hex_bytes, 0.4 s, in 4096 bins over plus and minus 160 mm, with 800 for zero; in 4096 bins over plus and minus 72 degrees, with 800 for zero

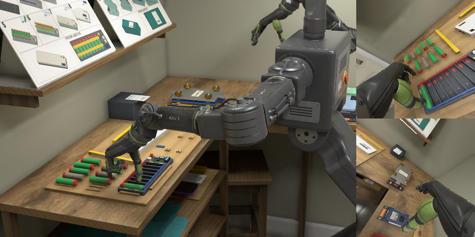R 332 453 2020, 0 100 0, -90 0 43, 96, tips 15 -12 123, 21 106 124, 4 106 125, -13 107 122, -28 104 102. L -173 667 1351, -2 100 1, 94 2 -34, 49, tips 15 -3 124, 15 -90 125, 7 -44 73, -10 -39 64, -21 -39 58. Base. Camera 721, -1 35 94, 100 3 0

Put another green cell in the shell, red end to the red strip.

8038138038008008000008008008008008008008008008008008008008008008007803228297EF80580E7FF7FF7F18018008008008008058118017F48087FD801811800800800
